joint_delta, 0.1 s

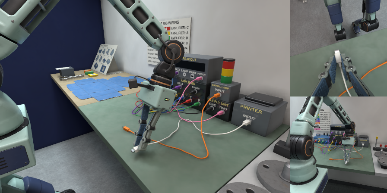R joints -2 39 -30 106 10 61 150, 369 -168 45, -40 1 -92, 3 100 0, 15. Torso joints 306. Base. Camera 131 -537 355, 54 77 -35, 81 -58 -3

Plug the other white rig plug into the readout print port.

R500486501495491518506485 B500500500
